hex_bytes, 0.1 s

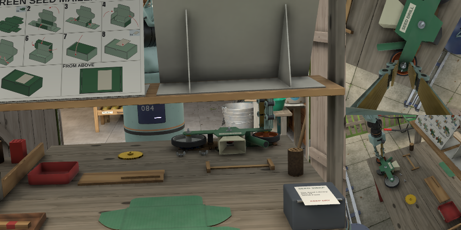R 319 424 1822, 0 100 0, -24 0 97, 32. Camera 1363, -1 21 98, 100 5 0

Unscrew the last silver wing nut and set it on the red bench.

8007FF80B7E37FC800FFF
